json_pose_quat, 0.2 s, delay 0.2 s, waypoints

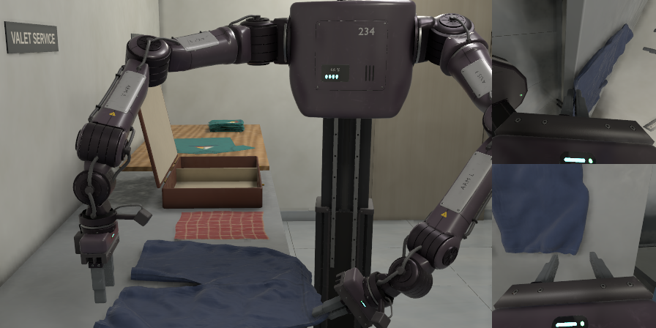R 528 -459 112, -2 2 -100, 98 18 -2, 60. L 392 -51 22, -20 -82 -53, 13 -56 82, 3. Base. Camera 1466 -23 571, -96 -16 -21, -17 99 0
{"right": {"position": [0.528, -0.459, 0.112], "rotation": [0.015, -0.639, -0.769, 0.000], "gripper": 0.060}, "left": {"position": [0.392, -0.051, 0.022], "rotation": [0.468, 0.876, 0.008, -0.120], "gripper": 0.003}, "base": [0.000, 0.000, 0.000]}

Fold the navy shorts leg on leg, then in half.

{"right": {"position": [0.533, -0.458, 0.047], "rotation": [0.010, -0.640, -0.769, 0.007]}, "left": {"position": [0.393, -0.051, 0.021], "rotation": [0.468, 0.876, 0.006, -0.119], "gripper": 0.000}}
